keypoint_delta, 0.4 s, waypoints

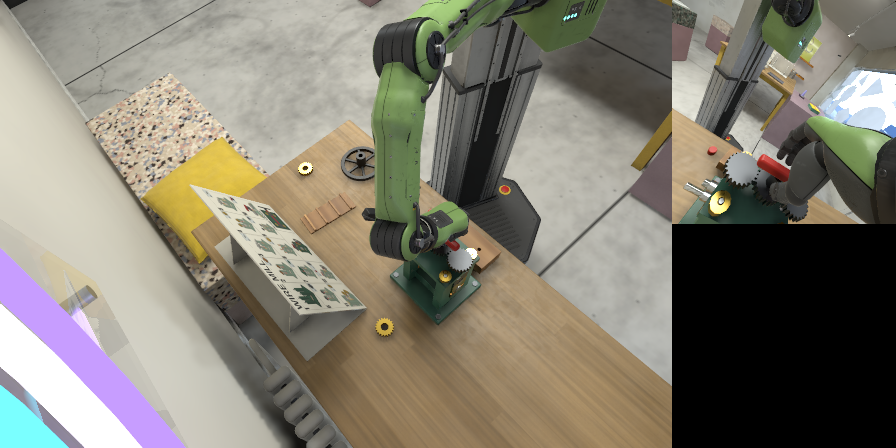R 126 818 432, 15 98 10, 78 -18 59, 34, tips 15 22 124, 24 71 125, 6 71 126, -10 41 64. Base. Camera 1071, -10 86 50, 99 11 0

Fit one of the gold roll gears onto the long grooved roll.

R495485500487503490513497510t500490500i499511500m500511500r500500501
